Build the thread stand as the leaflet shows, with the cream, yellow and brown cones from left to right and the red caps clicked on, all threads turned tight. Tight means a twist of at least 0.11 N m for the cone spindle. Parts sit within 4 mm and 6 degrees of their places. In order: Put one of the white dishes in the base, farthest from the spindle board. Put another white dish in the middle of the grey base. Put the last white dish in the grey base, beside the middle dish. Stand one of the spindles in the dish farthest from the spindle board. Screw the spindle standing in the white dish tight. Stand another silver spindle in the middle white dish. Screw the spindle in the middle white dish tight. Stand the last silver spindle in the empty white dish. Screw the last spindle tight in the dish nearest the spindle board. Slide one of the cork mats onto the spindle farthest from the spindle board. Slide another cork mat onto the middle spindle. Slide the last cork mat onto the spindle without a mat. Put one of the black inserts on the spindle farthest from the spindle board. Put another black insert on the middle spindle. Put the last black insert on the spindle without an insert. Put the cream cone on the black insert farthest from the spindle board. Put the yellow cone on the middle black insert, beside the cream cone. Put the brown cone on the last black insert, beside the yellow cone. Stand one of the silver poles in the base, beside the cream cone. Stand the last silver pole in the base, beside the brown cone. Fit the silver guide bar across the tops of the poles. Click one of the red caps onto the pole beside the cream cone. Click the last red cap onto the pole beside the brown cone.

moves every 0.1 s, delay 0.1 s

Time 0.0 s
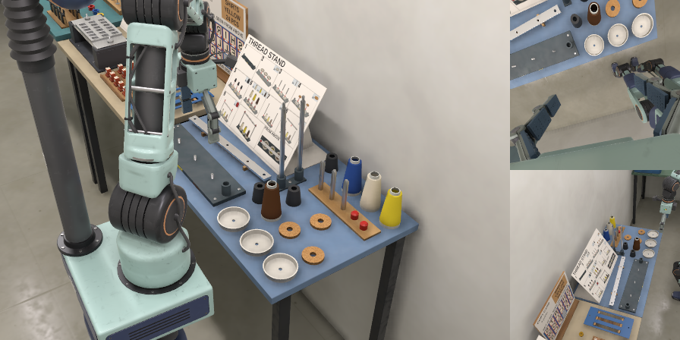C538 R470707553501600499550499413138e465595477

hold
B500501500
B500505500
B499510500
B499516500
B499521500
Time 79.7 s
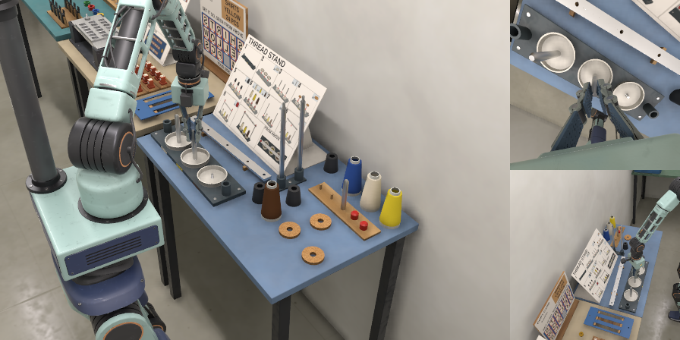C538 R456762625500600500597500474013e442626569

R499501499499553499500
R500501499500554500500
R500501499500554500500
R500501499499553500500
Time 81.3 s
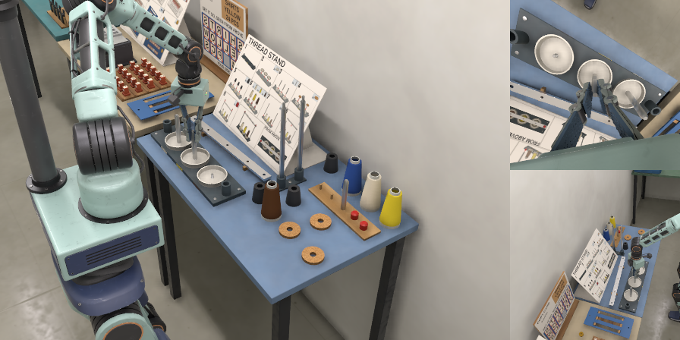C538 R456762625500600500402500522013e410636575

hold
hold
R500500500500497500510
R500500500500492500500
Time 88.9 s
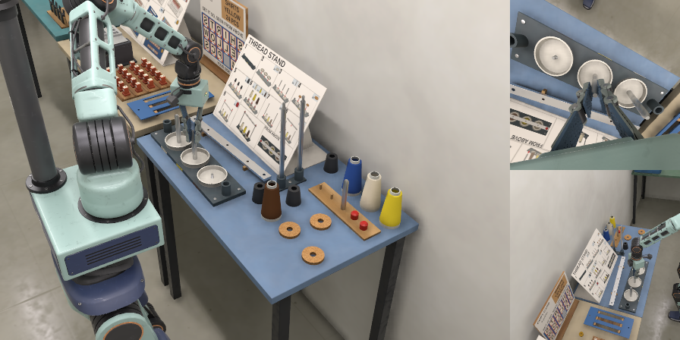C538 R456762624500600500403500526013e410636575

R500500500500493500500
R500500500500475500500
R500500500500457500500
R501499500500448500500e514492497
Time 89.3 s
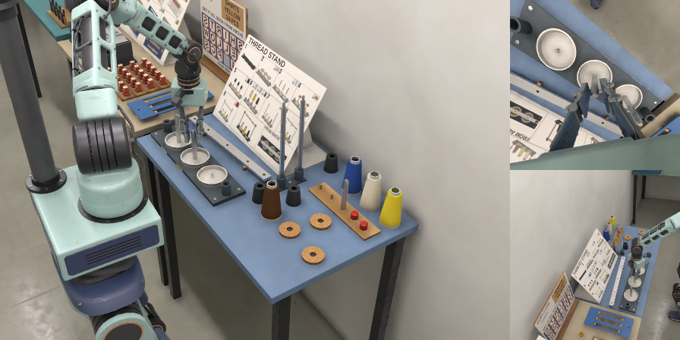C538 R456763625500600500400500500024e412635575

R501500500500446500500
R500500500500446500500
R500500500500447500500
R500499500500447500500
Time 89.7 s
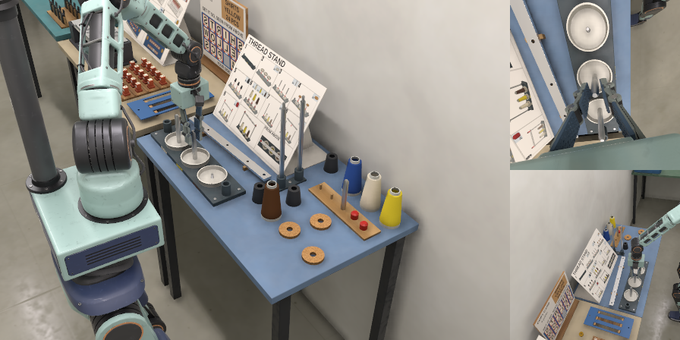C538 R456763625500600499431500428024e419632574

R500500500500447500500
R500500500500447500500
R500500500500447500500
R500500500499446500500
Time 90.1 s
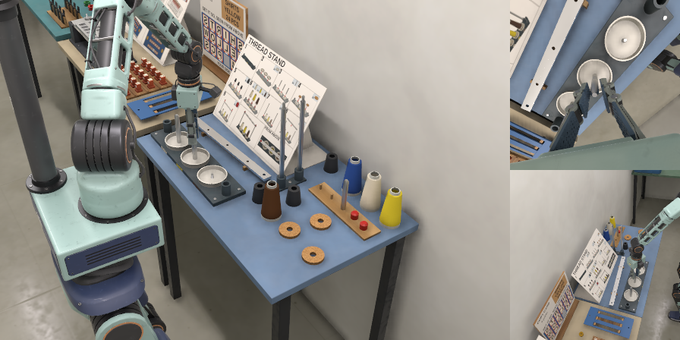C538 R456763625501600500504500400023e427629572

R500500500499447500500
R500500500500447501500
R500500500500447501500
R500500500500447500500
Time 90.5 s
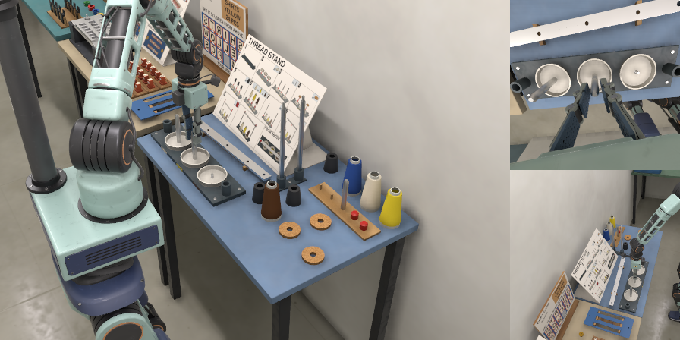C538 R456763624500600499575499434024e436627570

R500500500500448500500
R500500499500448500500
R500500500500446500500
R500500500500446500500
